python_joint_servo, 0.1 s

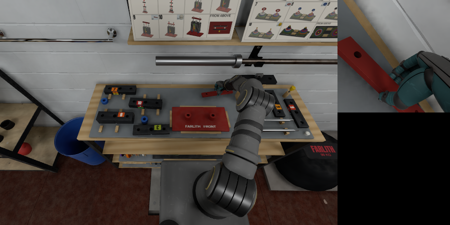R joints 27 72 12 58 27 23 -59, 645 -152 40, -2 0 -100, 98 19 -2, 23, tips 13 21 104, 16 57 105, 4 57 105. Torso joints 588. Base. Head 0 57. Camera 12 159 787, 54 0 -84, 0 -100 0
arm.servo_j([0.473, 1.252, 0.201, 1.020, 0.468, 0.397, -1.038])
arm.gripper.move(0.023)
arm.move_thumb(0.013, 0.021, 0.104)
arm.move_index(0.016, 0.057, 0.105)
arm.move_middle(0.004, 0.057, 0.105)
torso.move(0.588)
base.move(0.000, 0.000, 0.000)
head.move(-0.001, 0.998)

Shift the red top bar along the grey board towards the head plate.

arm.servo_j([0.476, 1.300, 0.209, 0.985, 0.466, 0.388, -1.053])
arm.gripper.move(0.008)
arm.move_thumb(0.016, 0.059, 0.086)
arm.move_index(0.017, 0.030, 0.094)
arm.move_middle(0.004, 0.043, 0.099)
head.move(-0.003, 0.997)
